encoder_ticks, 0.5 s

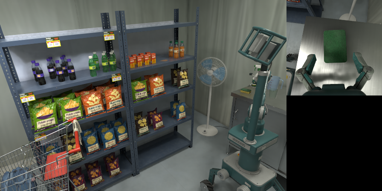R joints 61 46 64 43 65 88, 452 -531 987, 63 15 -77, 23 -97 0, 70. Base. Camera -760 1385 1782, 83 -40 -39, -46 -88 -6
2746,2577,2776,2542,2783,3046,70,0,0,2048

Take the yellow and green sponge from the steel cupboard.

2718,2637,2783,2569,2713,3017,70,0,0,2048
